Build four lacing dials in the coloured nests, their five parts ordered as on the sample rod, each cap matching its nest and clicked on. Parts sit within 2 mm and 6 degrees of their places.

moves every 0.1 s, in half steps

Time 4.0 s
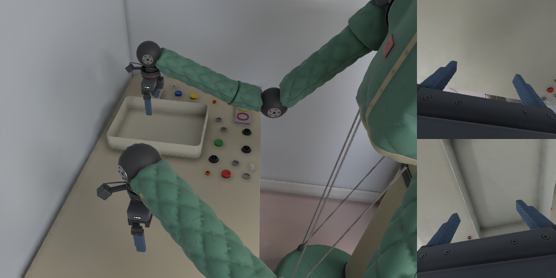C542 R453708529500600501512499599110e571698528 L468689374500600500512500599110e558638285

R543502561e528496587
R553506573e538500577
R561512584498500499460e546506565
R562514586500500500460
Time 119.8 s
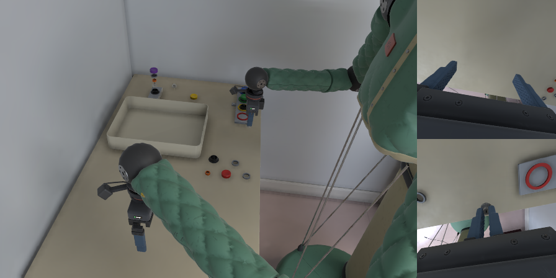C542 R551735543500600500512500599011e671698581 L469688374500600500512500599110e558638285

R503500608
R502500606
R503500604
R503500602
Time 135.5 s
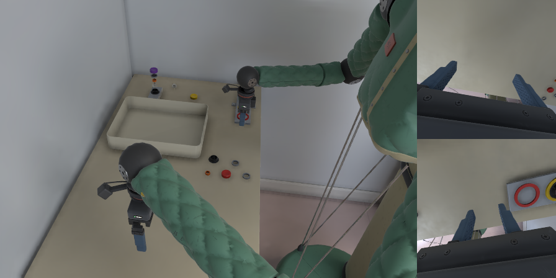C542 R543740546500600500512500599047e663696586 L469688374500600500512500599110e558638285

R485498404
R485498404
R486500406
R485500404
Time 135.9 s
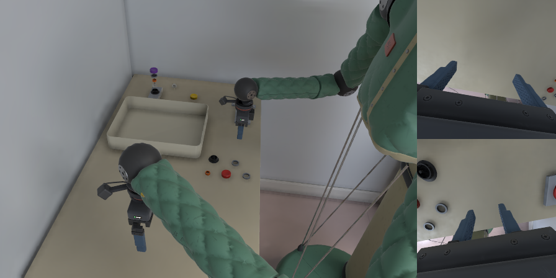C542 R540740525500600500512500599047e655704575 L469688374500600500512500599110e558638285

R484502401
R486504406
R486508415
R491514429
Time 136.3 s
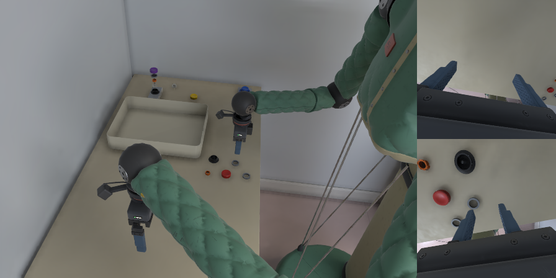C542 R536741504500600500512500599047e646711562 L469688373500600500512500599110e558638285

R495520455
R499522484
R503516499
hold
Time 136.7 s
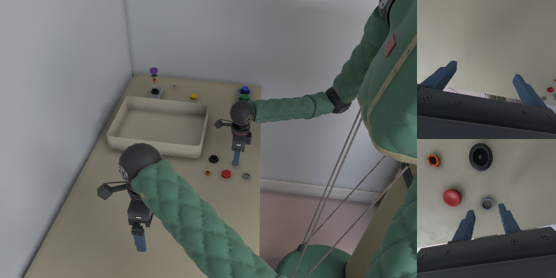C542 R536746497500600500512500599047e645713558 L469688374500600500512500599110e558638285

hold
hold
hold
hold
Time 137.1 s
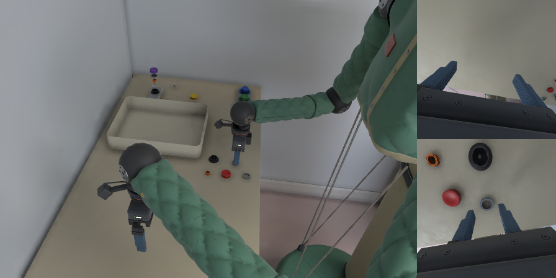C542 R536746498500600500512500599047e645713558 L469688374500600500512500599110e558638285

hold
R503498504
hold
hold
R501518503
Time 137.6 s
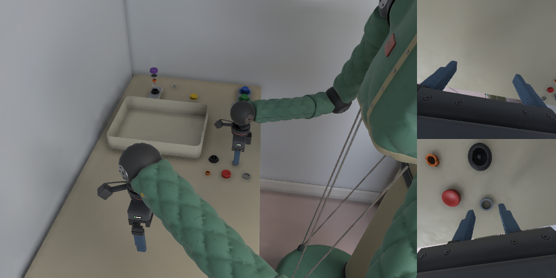C542 R536746498500600500512500599047e645713558 L469688374500600500512500599110e558638285

R501536503
R501534503
R501518503
R502508501
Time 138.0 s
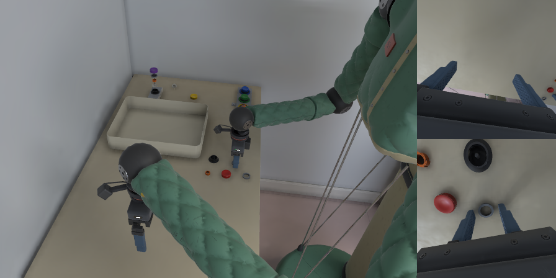C542 R536753498500600500512500599047e646713557 L469688374500600500512500599110e558638285

hold
hold
R501498503500500500469
hold
hold
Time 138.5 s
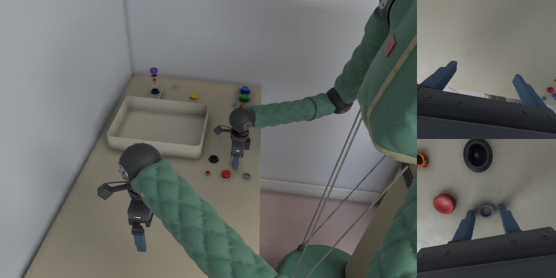C542 R535753498500600500512500599045e646713557 L469688374500600500512500599110e558638285

hold
hold
hold
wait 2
R502482501
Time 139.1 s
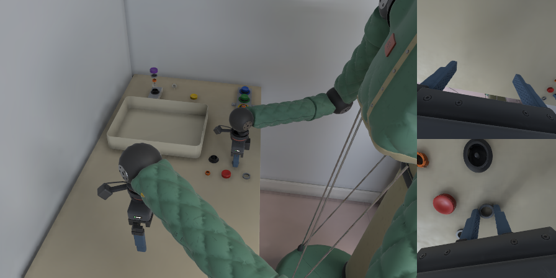C542 R536753498500600500512500599028e646713557 L469688374500600500512500599110e558638285

R503466504
R505452522
R508448546499500497500
R509456571
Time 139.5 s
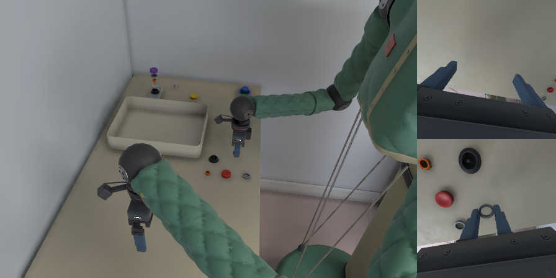C542 R536744503501600500512500599028e646711561 L469688374500600500512500599110e558638285

R511468592499500497500
R512480599500500496500
R513486605500500496500
R513492605500500496500
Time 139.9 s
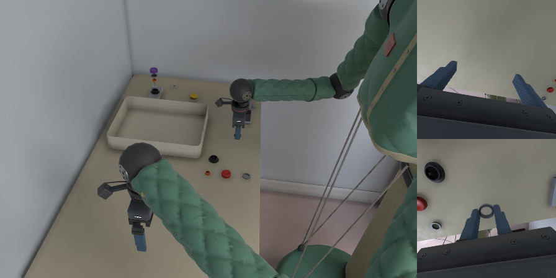C542 R538739526504600499512500599028e651705573 L469688374500600500512500599110e558638285

R512494602500500496500
R512496604500500496500
R512498602
R512498602499500497500e516472539
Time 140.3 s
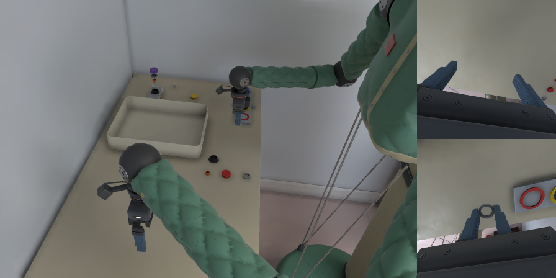C542 R540739549507600499512500599028e656697585 L469688374500600500512500599110e558638285

R513498605500500496500
R513500600500500496500
R512500602500500496500
R511502595
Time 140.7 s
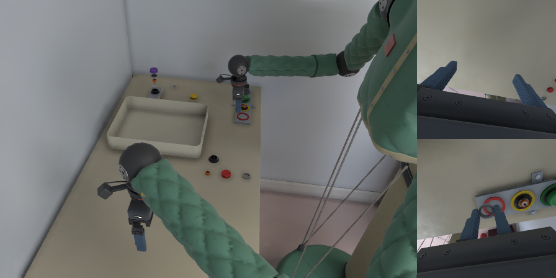C542 R542739571510599498512501599028e661690595 L469688374500600500512500599110e558638285

R510502583501500498500
R510502574502500496500
R509504563500500496500
R508506548
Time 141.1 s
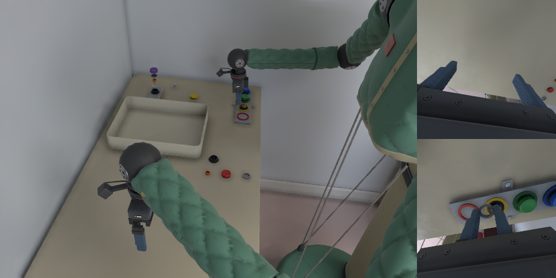C542 R543740587513599498512501599028e663684601 L469688374500600500512500599110e558638285

R507510537501500498500
R514510518501500498500
R519508503
R514504498
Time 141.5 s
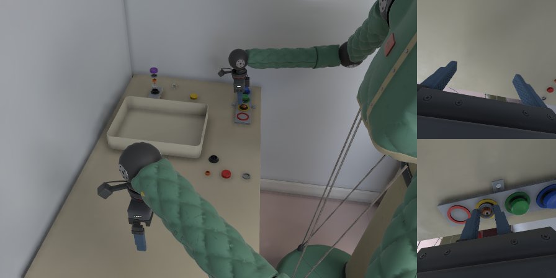C542 R546743590514599498512500599028e664682602 L469688374500600500512500599110e558638285

hold
hold
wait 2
R503498499
R502498496
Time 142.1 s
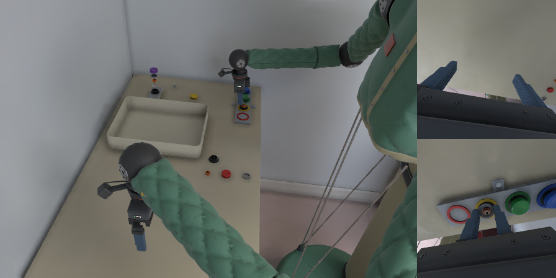C542 R546743590514599498512500599028e665682602 L469688374500600500512500599110e558638285

hold
hold
hold
R504498500
R509502500
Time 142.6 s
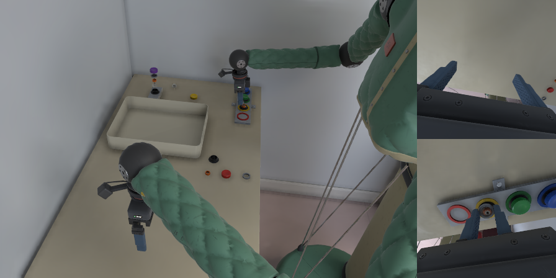C542 R546743590514599498512500599028e665682602 L469688374500600500512500599110e558638285

R512504499
R511502496
R511502496
R513504497
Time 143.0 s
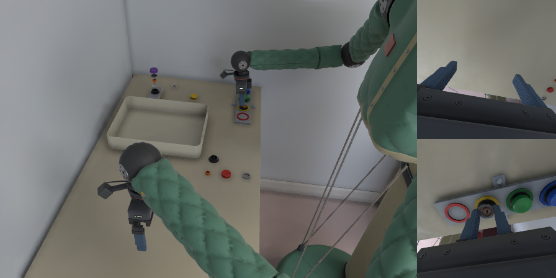C542 R548745589514599498512500599028e667682602 L469688374500600500512500599110e558638285

R513504497
R507504499
R504504500
R503502499
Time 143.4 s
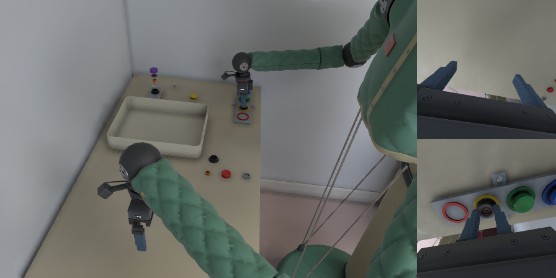C542 R550746589514599498512500599028e668682601 L469688374500600500512500599110e558638285

R504500500
R504498500
R507498499
R505500498500500504500
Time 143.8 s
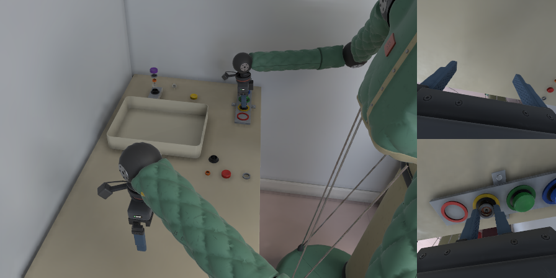C542 R550746589513599498512500599028e669682601 L469688374500600500512500599110e558638285

R503500499502500510500
R503502499
R501504498501500503500
R498502499
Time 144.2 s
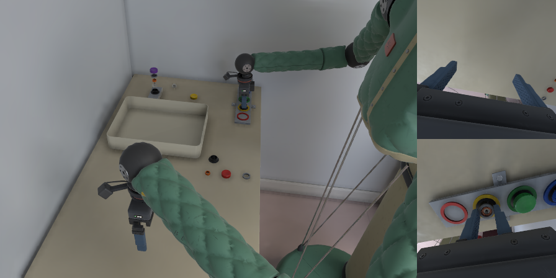C542 R550747589509600499512500599028e671682601 L469688374500600500512500599110e558638285

R497500501499500502500
R499500502501500507500
R502500501501500512500
R503500499501500512500
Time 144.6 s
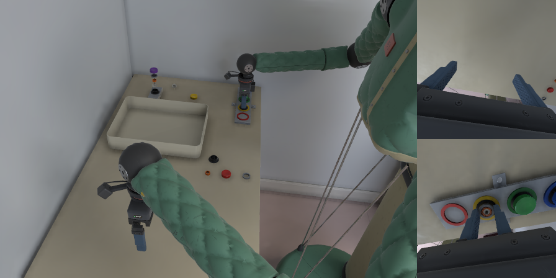C542 R550748589504600499512501599028e673682600 L469688374500600500512500599110e558638285

R504500500502500510500
hold
hold
R501500498
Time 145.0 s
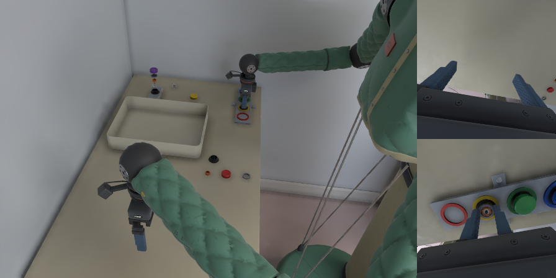C542 R550748589500600500512500599028e676682600 L469688374500600500512500599110e558638285

hold
R503500499499500502510
Re495510491
hold
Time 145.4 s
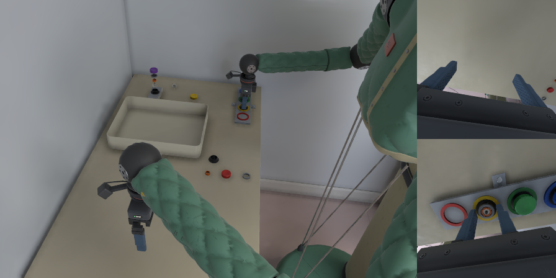C542 R550748589500600499512501599038e676682599 L469688374500600500512500599110e558638285

hold
R503494499
R503480499
R497464501
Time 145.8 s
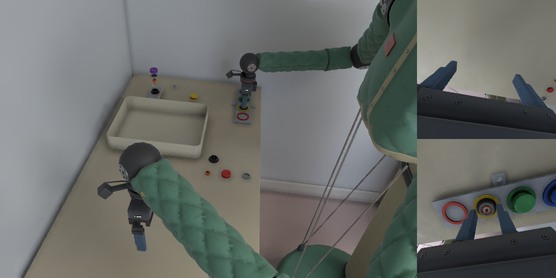C542 R550745589500600500512500599038e676682599 L469688374500600500512500599110e558638285

R472464511
R442474523500500500514
R417484533
R406490537
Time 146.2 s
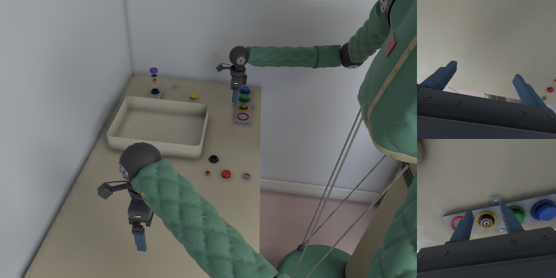C542 R536741594500600499512501599052e665683601 L469688374500600500512500599110e558638285

R404494537
R404496537
R404496537
R403496539
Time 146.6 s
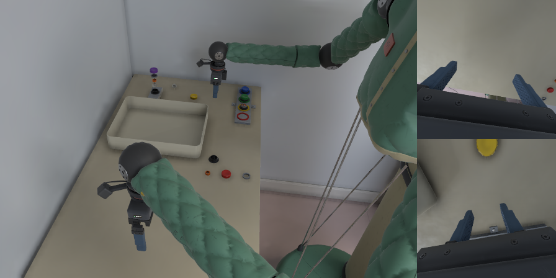C542 R514741603500600499512501599052e644685601 L469688374500600500512500599110e558638285

R404498537
R404500537
R417506533
R433512527
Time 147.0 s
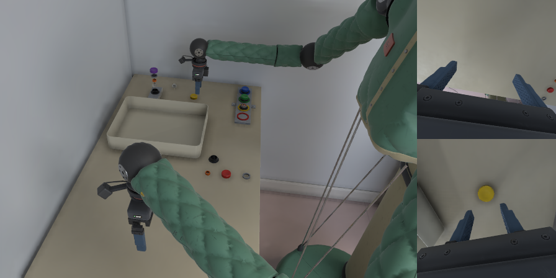C542 R494742611500600499512501599052e622684598 L469688374500600500512500599110e558638284

R463518513
R489520504
R503512499
R505502498
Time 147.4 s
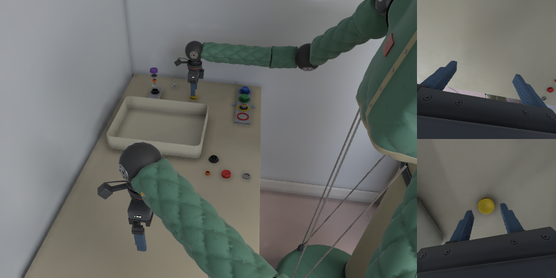C542 R491746611500600499512501599052e617685596 L469688374500600500512500599110e559638284

hold
hold
R500518500
R502534501
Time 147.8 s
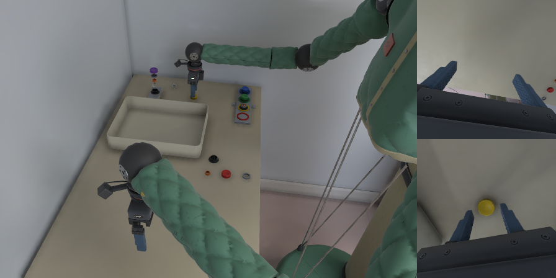C542 R490748611500600500512500599052e617685595 L469688374500600500512500599110e559638284

R503530499
R503516499
R503506499
hold
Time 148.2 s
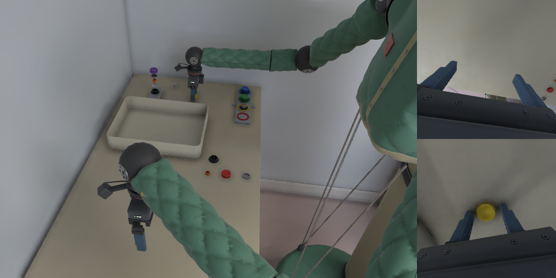C542 R491753611500600499512501599052e616686594 L469688374500600500512500599110e559638284

hold
R503496499501500498469
hold
R500498500
hold
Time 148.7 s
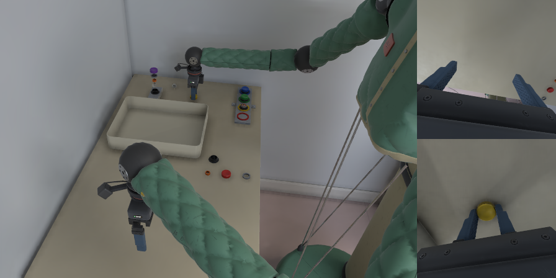C542 R491753611501600500512500599035e616686594 L469688374500600500512500599110e559638284

hold
hold
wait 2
R503482499
R505466498
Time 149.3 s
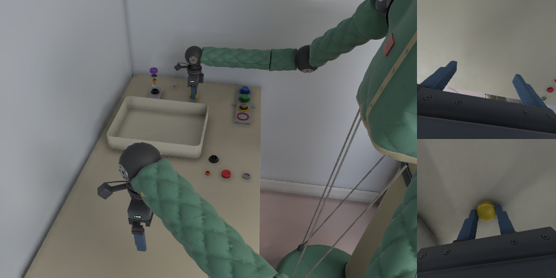C542 R490751611500600500512500599035e616686594 L469688374500600500512500599110e559638284

R521448493
R542440483499500497500
R568448475498500495500
R590464466499500493500
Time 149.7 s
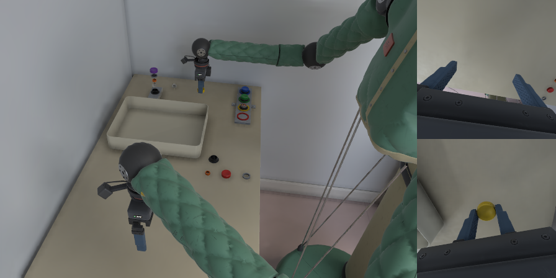C542 R502740607503600500512500599035e625684599 L469688374500600500512500599110e559638284

R600480460499500493500e569506505
R603488459497500492500
R603496459497500492500
R603498459497500492500
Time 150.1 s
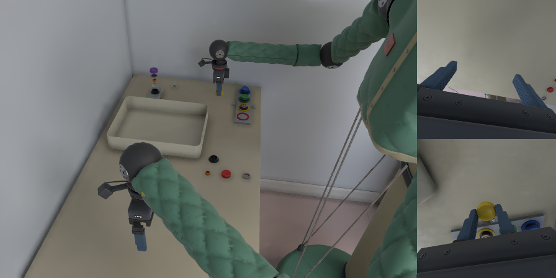C542 R524738599508600499511500599035e644684601 L469688374500600500512500599110e559638284

R603502459497502492500
R600504460499500493500
R591508464499500493500
R572510471499500493500
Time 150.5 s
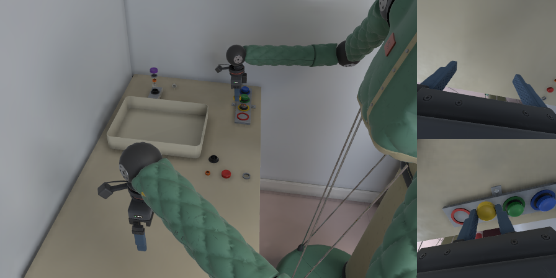C542 R544739591512599498512500599035e662682603 L469688374500600500512500599110e558638284

R546516483
R523518494
R507512499
hold
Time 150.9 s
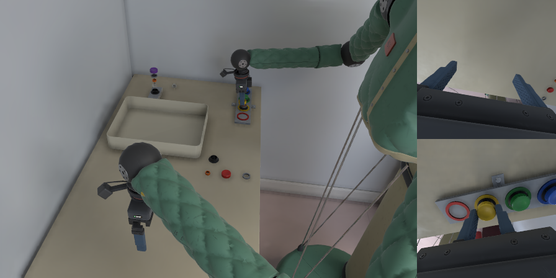C542 R548743590514599498512500599035e667681602 L469688374500600500512500599110e558638285

hold
hold
hold
hold
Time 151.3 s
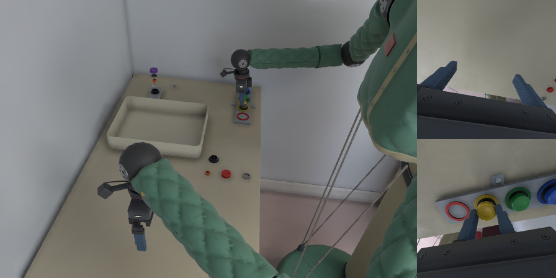C542 R548743590514599498512500599035e667681602 L469688374500600500512500599110e558638285

R503500499
R505504498
R507506499
R507508499
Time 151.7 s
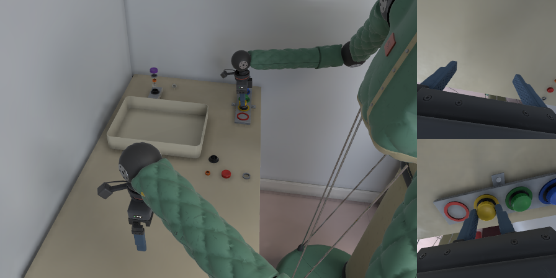C542 R549744590514599498512500599035e667682602 L469688374500600500512500599110e558638285

R507508499
R505506498
R503502499
R504500500
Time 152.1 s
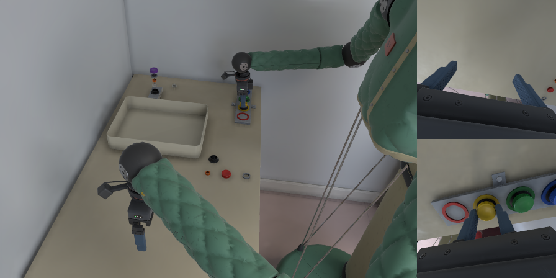C542 R550746589514599498512500599035e668682601 L469688374500600500512500599110e558638285

R507500499
R507498499
R507498499500500504500
R504500500501500512500
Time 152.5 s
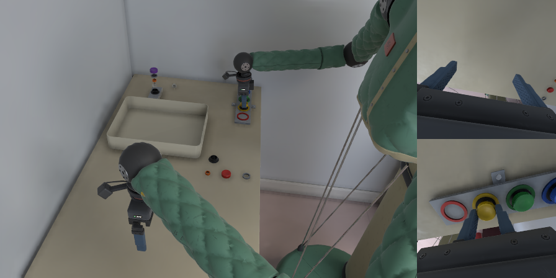C542 R551746589511599498512500599035e670681601 L469688374500600500512500599110e558638285

R503500499503500517500
R501500498504500520500
R501500498502500514500
R500500500501500507500
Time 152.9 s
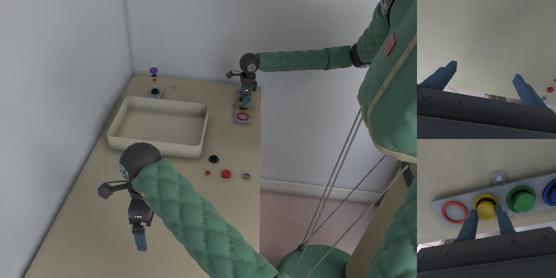C542 R551747589500600500512500599035e676681600 L469688374500600500512500599110e558638285

hold
hold
R503496499
R503496499
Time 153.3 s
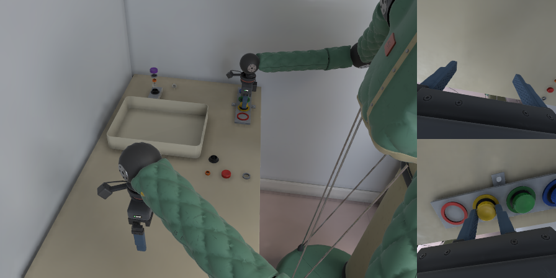C542 R550747589500600500512500599035e676681600 L469688374500600500512500599110e558638285

R501498498
R501502498
R501508498
R503514499
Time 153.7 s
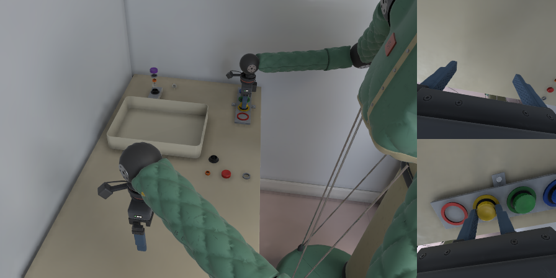C542 R550747589500600500512500599035e676681600 L469688374500600500512500599110e558638285

R503520499
R504526497
hold
hold
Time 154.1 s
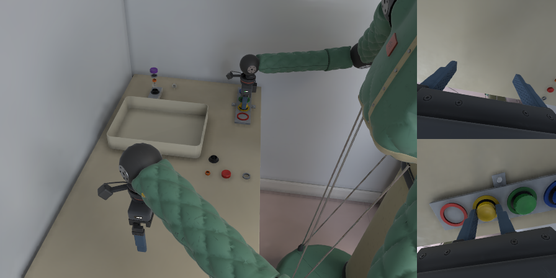C542 R550748589499600501511499599035e676682599 L469688374500600500512500599110e558638285

hold
hold
R504510497
R505500498498500499510
R505498498498500499509
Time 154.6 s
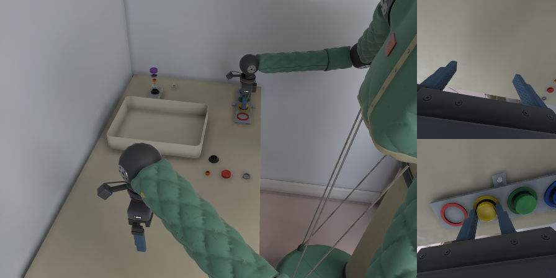C542 R550748589500600500512500599045e676682599 L469688374500600500512500599110e558638285

hold
R503496499
R503492499
R503476499
